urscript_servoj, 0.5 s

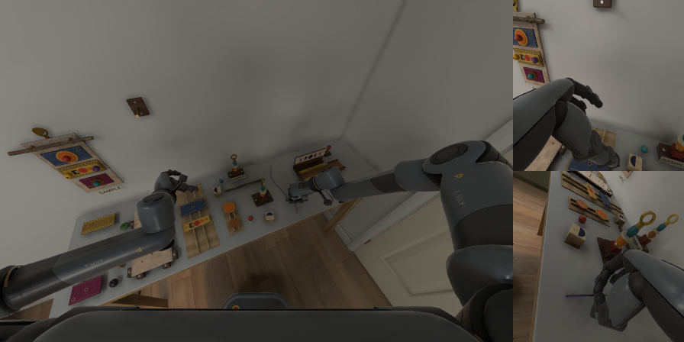R joints 73 51 -130 78 18 24 49, 532 -177 26, 1 0 -100, 21 98 0, 0, tips 18 39 108, 24 50 109, 6 44 65, -13 42 58. L joints 0 74 -44 134 -13 -70 147, 496 262 229, 58 -29 -76, -54 -84 -9, 52, tips 17 2 124, 27 -89 125, 6 -43 75, -13 -40 67. Torso joints 759. Base. Head 0 50. Camera 128 0 729, 64 0 -77, 0 -100 0
servoj([1.2796, 0.8877, -2.2673, 1.3682, 0.3201, 0.4248, 0.8549]) # right
rq_move(255) # right
set_thumb([0.018, 0.039, 0.108]) # right
set_index([0.024, 0.050, 0.109]) # right
set_middle([0.006, 0.044, 0.065]) # right
set_ring([-0.013, 0.042, 0.058]) # right
servoj([0.0051, 1.2832, -0.7698, 2.3452, -0.2353, -1.2284, 2.5640]) # left
rq_move(118) # left
set_thumb([0.017, 0.002, 0.124]) # left
set_index([0.027, -0.089, 0.125]) # left
set_middle([0.006, -0.043, 0.075]) # left
set_ring([-0.013, -0.040, 0.067]) # left
set_torso([0.759])
set_base([0.000, 0.000, 0.0000])
set_head([0.0006, 0.8712])

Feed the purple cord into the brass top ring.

servoj([1.6524, 0.9883, -2.4696, 1.6609, 0.3878, 0.3257, 1.1992]) # right
set_thumb([0.018, 0.043, 0.106]) # right
set_index([0.024, 0.047, 0.106]) # right
rq_move(192) # left
set_thumb([0.017, -0.016, 0.124]) # left
set_index([0.025, -0.066, 0.125]) # left
set_head([0.0024, 0.8684])
